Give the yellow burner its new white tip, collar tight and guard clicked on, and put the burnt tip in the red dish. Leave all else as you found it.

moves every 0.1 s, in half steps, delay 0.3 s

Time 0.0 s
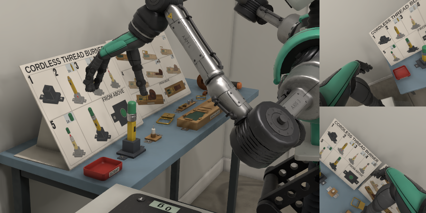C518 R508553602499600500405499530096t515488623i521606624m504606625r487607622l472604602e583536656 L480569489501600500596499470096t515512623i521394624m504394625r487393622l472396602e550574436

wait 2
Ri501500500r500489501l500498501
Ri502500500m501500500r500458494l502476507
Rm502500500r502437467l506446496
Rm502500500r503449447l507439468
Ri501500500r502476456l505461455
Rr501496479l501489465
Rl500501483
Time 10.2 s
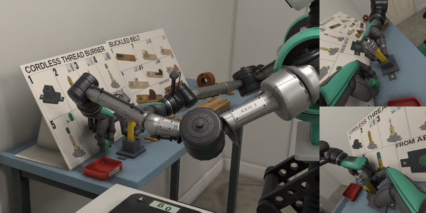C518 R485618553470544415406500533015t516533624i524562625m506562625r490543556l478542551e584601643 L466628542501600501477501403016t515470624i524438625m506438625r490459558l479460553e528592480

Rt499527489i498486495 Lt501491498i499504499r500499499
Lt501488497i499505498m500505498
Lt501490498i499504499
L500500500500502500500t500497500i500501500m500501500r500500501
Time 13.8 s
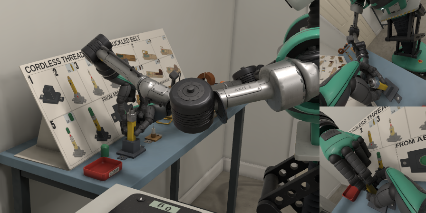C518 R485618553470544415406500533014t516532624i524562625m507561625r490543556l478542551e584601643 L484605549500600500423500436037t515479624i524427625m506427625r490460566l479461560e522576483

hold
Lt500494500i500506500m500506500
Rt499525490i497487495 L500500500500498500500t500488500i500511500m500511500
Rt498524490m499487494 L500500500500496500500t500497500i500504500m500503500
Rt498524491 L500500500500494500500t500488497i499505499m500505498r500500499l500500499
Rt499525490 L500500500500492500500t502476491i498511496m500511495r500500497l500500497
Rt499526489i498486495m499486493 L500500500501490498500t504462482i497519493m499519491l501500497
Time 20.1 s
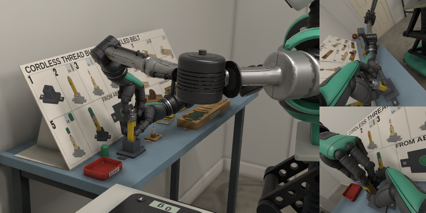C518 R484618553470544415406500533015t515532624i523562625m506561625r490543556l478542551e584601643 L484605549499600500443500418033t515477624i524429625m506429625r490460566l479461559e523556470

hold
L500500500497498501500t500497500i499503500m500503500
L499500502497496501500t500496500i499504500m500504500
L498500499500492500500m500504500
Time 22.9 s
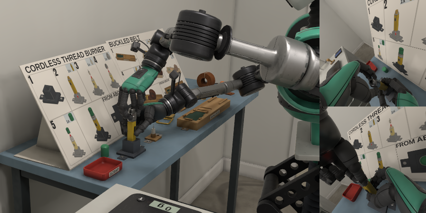C518 R484618553470544415406500533015t515532624i523562625m506561625r490543556l478542551e584601643 L484604550500600501561499579019t514470624i523436625m506437624r490457556l478458551e521538490

hold
hold
Lt505481494i499510497
Lt503485496i499508498m500506497
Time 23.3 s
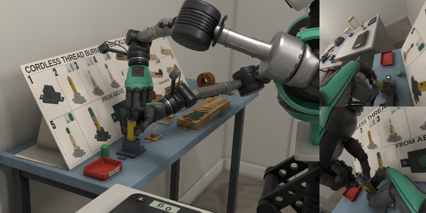C518 R484618553470544415406500533015t515532624i523562625m506561625r490543556l478542551e584601643 L484604550500600500490500600019t514470624i523436625m506437625r490457556l478458551e523536506

L500498500500502500500t501495499i500503499m500502499
L500498500500514500500t500501500i500499500m500499500
L498498499500552500500t500501500m500499500e506474481
L498500499500590500500t500502500i499498500m500498500
L501500498500610500500t500502500i499498500m500498500e512456438
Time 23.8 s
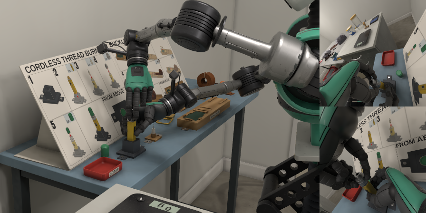C518 R484618553470544415406500533015t515532624i523562625m506561625r490543556l478542551e584601643 L484604550500600500492500600021t514471624i524435625m506436625r490457556l478458551e523536506

L503500499501614498500t500503500i500497500m500497500
L503498499500614500500i500499500m500497500
L503498499500614500500t500503500m500497500r500502502l500501502e516484407
L503500499500614500500t501502500i500499500r500503504l501502503
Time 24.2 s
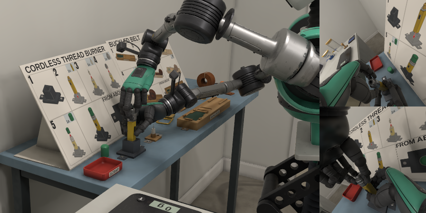C518 R484618553470544415406500533015t515532624i523562625m506561625r490543556l478542551e584601643 L484604550500600500551500586025t514473624i523433625m506434625r490457556l478458551e524530499

L503500499502614501500r500502506l501502505e523508395
L501500498503614499500i501498500m500499500l500501503e522536388
L501500498503612499500r500500503
L497500497502602501500r500500502l500500502
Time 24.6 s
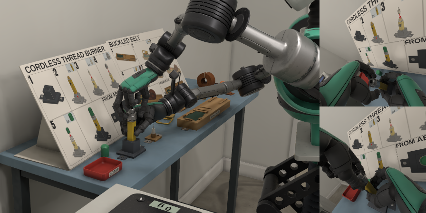C518 R484618553470544415406500533015t515532624i523562625m506561625r490543556l478542551e584601643 L484604550500600499598500521030t514476624i523431625m506430625r490459559l478460553e527526480

L497500497502592501500r500500502
L496500498503586499500r500500502
L496500500503584499500r500500502l500500502
L496498500503582499500r500500502e492558484
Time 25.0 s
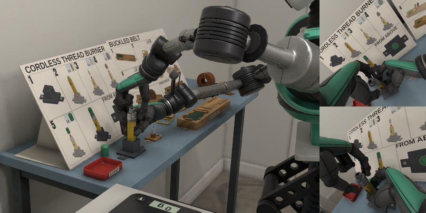C518 R484618553470544415406500533015t515532624i523562625m506561625r490543556l478542551e584601643 L484604550500600499585500447032t515477624i524430625m506430625r490460563l478461557e532534460

L496500498501584498500e484578496
L497502497501588498500l501500501e478580511
L498502499501596498500
L497500501501604498500
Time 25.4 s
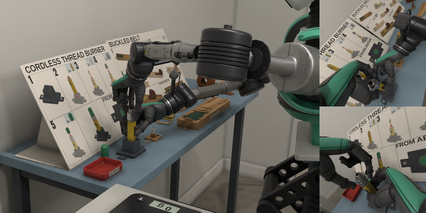C518 R484618553470544415406500533015t515532624i523562625m506561625r490543556l478542551e584601643 L484604550499600499533499406032t515477624i524430625m506430625r490460566l478461559e531546454

L499500502501612498500
L499500502501616498500
L499500502501602498500e466504599
L501500503500560500500
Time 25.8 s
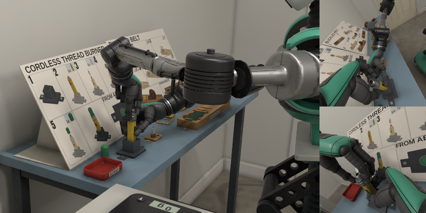C518 R484618553470544415406500533015t515532624i523562625m506561625r490543556l478542551e584601643 L484604549499600500471499404032t515477624i524430625m506430625r490460566l479461560e527554461

L500498500498522499500
hold
L500500500
Lt500497500i500502500m500503500
